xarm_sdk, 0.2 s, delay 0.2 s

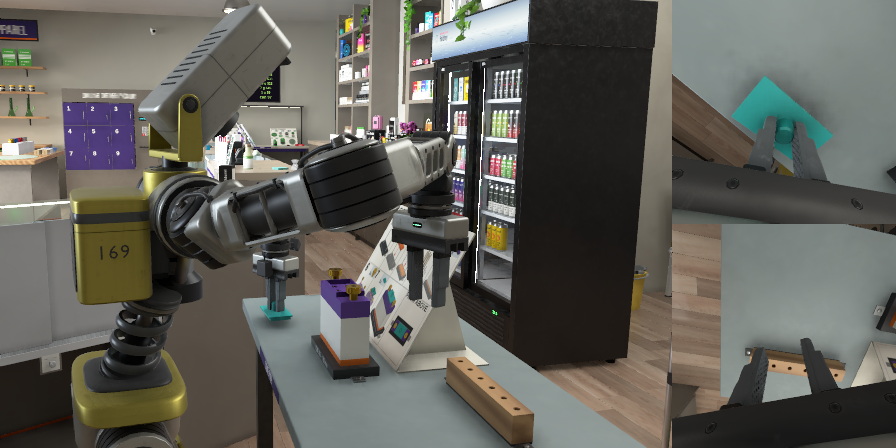R 349 -301 222, -1 0 -100, -24 97 0, 37. L 319 321 40, 0 0 -100, 41 -91 0, 18. Base. Camera -147 -1109 479, 39 91 -16, 92 -40 1
right.set_servo_cartesian([348.7, -301.3, 221.9, 179.9, -0.3, -166.1])
right.set_gripper_position(284)
left.set_servo_cartesian([318.8, 321.0, 40.5, 179.8, -0.1, 24.4])
left.set_gripper_position(142)
base.move(0.0, 0.0, 0.0)

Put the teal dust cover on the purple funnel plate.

right.set_servo_cartesian([348.4, -301.3, 222.2, 179.9, -0.3, -166.1])
left.set_servo_cartesian([319.3, 316.6, 125.2, 179.9, 0.0, 24.3])
left.set_gripper_position(0)
